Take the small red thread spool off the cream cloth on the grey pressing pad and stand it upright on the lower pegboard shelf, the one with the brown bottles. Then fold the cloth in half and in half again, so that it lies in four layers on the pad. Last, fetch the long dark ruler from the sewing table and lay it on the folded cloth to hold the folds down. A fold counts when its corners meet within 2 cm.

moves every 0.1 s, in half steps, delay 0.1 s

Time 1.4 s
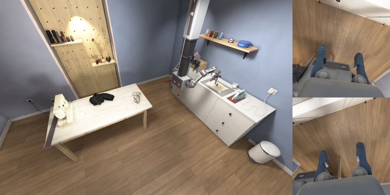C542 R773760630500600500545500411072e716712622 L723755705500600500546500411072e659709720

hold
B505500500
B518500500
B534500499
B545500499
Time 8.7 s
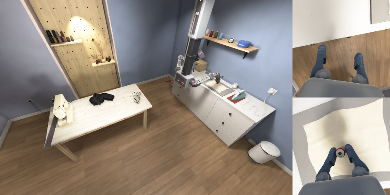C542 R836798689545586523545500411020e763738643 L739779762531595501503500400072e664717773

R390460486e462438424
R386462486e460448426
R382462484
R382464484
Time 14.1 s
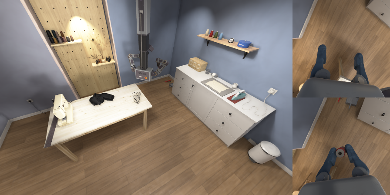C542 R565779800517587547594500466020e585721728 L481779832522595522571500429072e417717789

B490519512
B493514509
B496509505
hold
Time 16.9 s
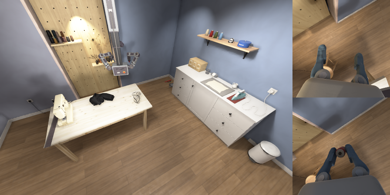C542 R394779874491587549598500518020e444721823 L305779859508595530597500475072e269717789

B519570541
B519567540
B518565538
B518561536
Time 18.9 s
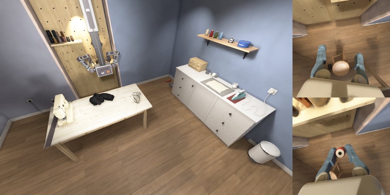C542 R284779873476587544588500548020e352721840 L204779832498595531600500506072e195717757

R502502508 L500502502498502500500
R504506518500502500500 L500504506496504500500
R510514546500506500500 L498510516490512502500
R516522572502510500500 L496516526484518502500
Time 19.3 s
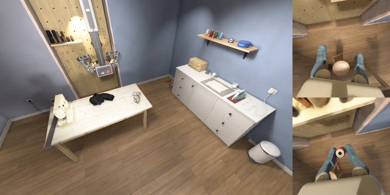C542 R284779875477587544588500547020e352721841 L204779832498595530600500505072e196717758

R522530600502514502500 L494522536478524504500
R526534614504516502500 L492524542474528504500
R528536622504518502500 L492526544474530504500
R530538626504518500500 L492526544472530504500
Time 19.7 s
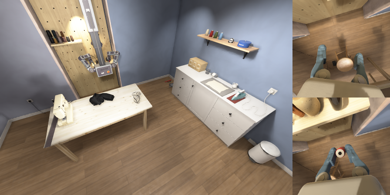C542 R287784890479586546591500541020e351725847 L203783838500598518600502491072e201717770

R528538626504518500500 L492524542474528504500
R526538624504516500500 L492522538476526504500
R516538616504512500500 L494516528482520502500
R504538606504508500500 L496510518
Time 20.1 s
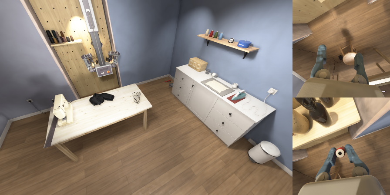C542 R291790910484586548595500532020e346730852 L202787844500600503597501476072e209719783

R490538596 L498506510494506500500
R482540590
R478540586 L500502502500502500500
R478540580
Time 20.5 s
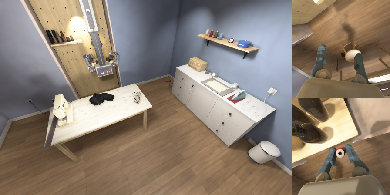C542 R290796925485586549596500529020e336735858 L202788846500600500596500472072e211721786

R480538566
R482536550
R488532532
R494528518
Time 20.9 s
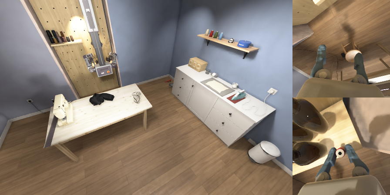C542 R287802935485585550596500529020e328742862 L202788846500600500596500471072e210720786

R496518508
R498512502
hold
hold
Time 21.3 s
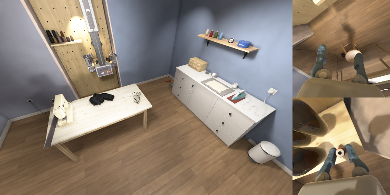C542 R286805937485585550596500530020e327743862 L202788846500600500596500471072e210720786

R500508500500502500523
hold
hold
L500498500
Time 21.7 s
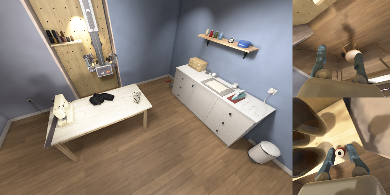C542 R286806937485585550596500529035e327743862 L202788846500600500596500471072e210720786

R500500500
hold
R500498498
R500490498
R502480494
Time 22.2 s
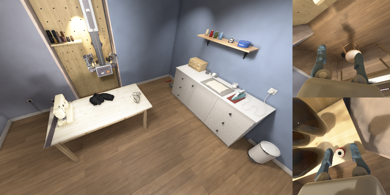C542 R286806937485585550596500529043e327743862 L202788846500600500596500471072e210720786

R506466482500498500503
R510454468500498500506
R516446448e550460478
R520444430498500500506
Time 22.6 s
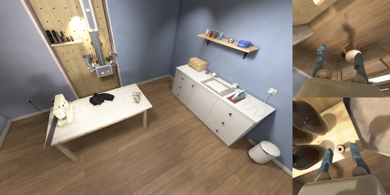C542 R287800934485585551596500529048e331738860 L202788846500600500596500471072e210720786

R524450410
R526456400498498500503
R518466402496492496500
R506476412492484492500
